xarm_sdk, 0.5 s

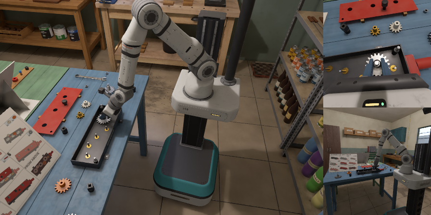R 309 -450 46, 1 -61 -79, -100 -2 1, 21. Base. Camera 1042 67 898, -70 -19 -68, -27 96 1
arm.set_servo_cartesian([308.8, -450.0, 45.6, 179.2, -37.7, -88.1])
arm.set_gripper_position(161)
base.move(0.0, 0.0, 0.0)

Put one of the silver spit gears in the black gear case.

arm.set_servo_cartesian([308.6, -449.8, 36.7, 179.2, -37.7, -88.1])
arm.set_gripper_position(72)
base.move(0.2, 0.0, 0.0)
